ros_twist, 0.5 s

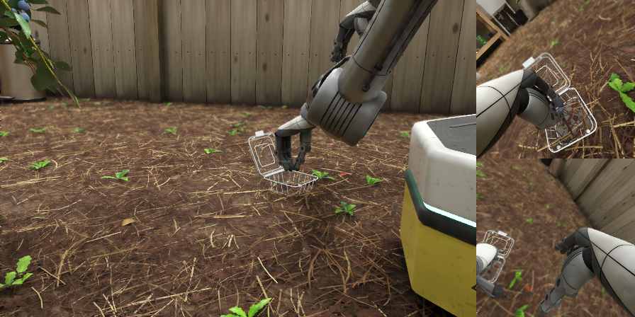R 621 -77 346, 0 0 -100, 100 0 0, 104, tips 9 -10 133, 25 112 135, 7 113 135, -11 113 131. L 643 85 70, 0 1 -100, -96 -28 0, 1, tips 17 -40 134, 25 -63 136, 6 -51 135, -11 -52 132. Camera -268 798 407, 83 -49 -27, -51 -86 1

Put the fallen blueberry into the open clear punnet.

right_twist: {linear: {x: 0.000, y: 0.000, z: 0.000}, angular: {x: 0.00, y: 0.00, z: 0.00}}
right_gripper: {position: 0.104}
right_thumb: {thumb_x: 0.000, thumb_y: 0.000, thumb_z: 0.000}
right_index: {index_x: 0.000, index_y: 0.000, index_z: 0.000}
right_middle: {middle_x: 0.000, middle_y: 0.000, middle_z: 0.000}
right_ring: {ring_x: 0.000, ring_y: 0.000, ring_z: 0.000}
left_twist: {linear: {x: 0.002, y: -0.003, z: -0.034}, angular: {x: -0.01, y: -0.01, z: -0.01}}
left_gripper: {position: 0.000}
left_thumb: {thumb_x: 0.000, thumb_y: 0.000, thumb_z: 0.000}
left_index: {index_x: 0.000, index_y: 0.000, index_z: 0.000}
left_middle: {middle_x: 0.000, middle_y: 0.000, middle_z: 0.000}
left_ring: {ring_x: 0.000, ring_y: 0.000, ring_z: 0.000}
